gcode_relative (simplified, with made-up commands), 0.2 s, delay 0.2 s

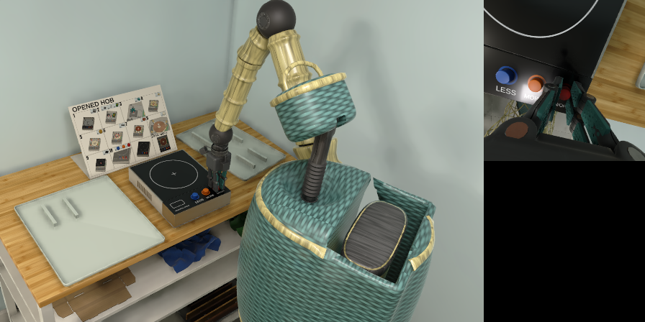R 520 -357 94, 0 -1 -100, -34 -94 0, 18. Base. Camera -215 926 1233, 37 -74 -57, -86 -50 10

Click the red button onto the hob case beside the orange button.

G91 G1 X0.0 Y-0.9 Z7.3 A0.0 B0.0 C0.0 S0.0
